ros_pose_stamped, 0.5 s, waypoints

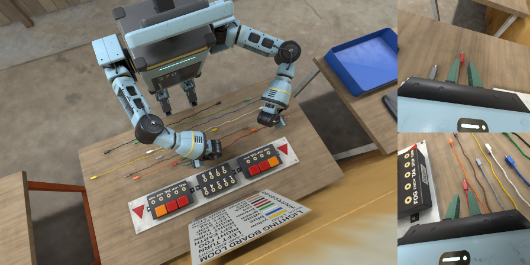R 497 -143 906, -15 -75 -65, -98 19 0, 20. L 496 470 907, 1 77 -64, 100 -1 1, 20. Base. Camera 689 -137 1885, -30 13 -95, 40 91 0
right_pose: {position: {x: 0.4969, y: -0.1433, z: 0.9059}, orientation: {x: 0.579, y: -0.700, z: 0.265, w: 0.324}}
right_gripper: {position: 0.0196}
left_pose: {position: {x: 0.4964, y: 0.4698, z: 0.9069}, orientation: {x: -0.644, y: -0.638, z: -0.303, w: 0.295}}
left_gripper: {position: 0.0200}
base: {forward: 0.0000, left: 0.0000, turn_left: 0.000}

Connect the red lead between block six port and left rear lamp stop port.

right_pose: {position: {x: 0.4841, y: -0.1861, z: 0.8813}, orientation: {x: 0.578, y: -0.700, z: 0.265, w: 0.324}}
left_pose: {position: {x: 0.4923, y: 0.4985, z: 0.8793}, orientation: {x: -0.648, y: -0.635, z: -0.304, w: 0.289}}
